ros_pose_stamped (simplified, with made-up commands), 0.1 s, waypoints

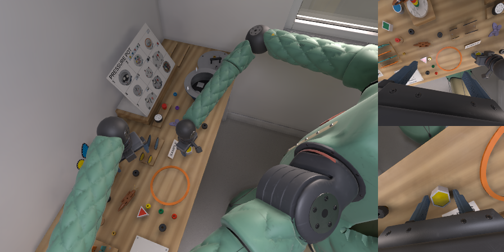R 530 224 24, 0 0 -100, -28 96 0, 57. L 513 476 317, 0 0 -100, 0 -100 0, 110. Base. Camera 126 475 1073, 42 -28 -86, -61 -79 -4
right_pose: {position: {x: 0.5304, y: 0.2244, z: 0.0244}, orientation: {x: 0.144, y: -0.990, z: 0.000, w: 0.002}}
right_gripper: {position: 0.0575}
left_pose: {position: {x: 0.5134, y: 0.4763, z: 0.3169}, orientation: {x: 1.000, y: 0.000, z: -0.001, w: 0.001}}
left_gripper: {position: 0.1100}
base: {forward: 0.0000, left: 0.0000, turn_left: 0.000}

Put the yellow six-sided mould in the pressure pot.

right_pose: {position: {x: 0.5306, y: 0.2240, z: 0.0240}, orientation: {x: 0.139, y: -0.990, z: 0.001, w: 0.001}}
right_gripper: {position: 0.0345}
left_pose: {position: {x: 0.5133, y: 0.4755, z: 0.3172}, orientation: {x: 1.000, y: 0.000, z: -0.001, w: 0.000}}
base: {forward: 0.0000, left: 0.0000, turn_left: 0.001}
